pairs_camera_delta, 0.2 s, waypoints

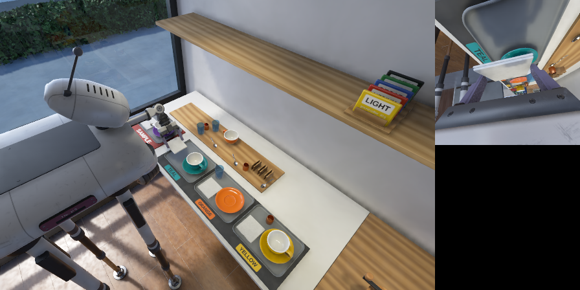R -263 -16 1375, 42 88 21, 76 -47 46, 94. Base. Camera 1123, 1 -69 -72

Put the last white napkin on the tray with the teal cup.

position x=+1 y=+0 z=-1 rotation rx=+0.1 ry=+0.0 rz=+0.1 grip=-1 | base forward=+0 left=+8 turn_left=+0.0
